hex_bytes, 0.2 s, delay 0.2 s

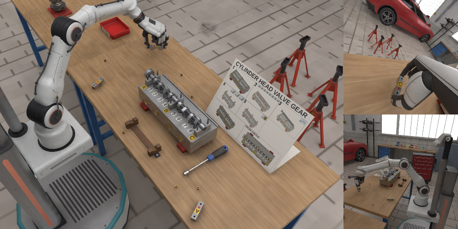R -89 1115 1470, 1 100 -1, 100 -1 -4, 44, tips 21 21 177, 22 111 178, 9 62 93, -14 58 83, -31 58 75. Base. Camera 1178, 0 76 65, 100 0 0

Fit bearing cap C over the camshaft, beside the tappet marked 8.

5D58B872C7FB80E779C698007F280D7F880C80C8008187EC7F78117FE800800800800800800
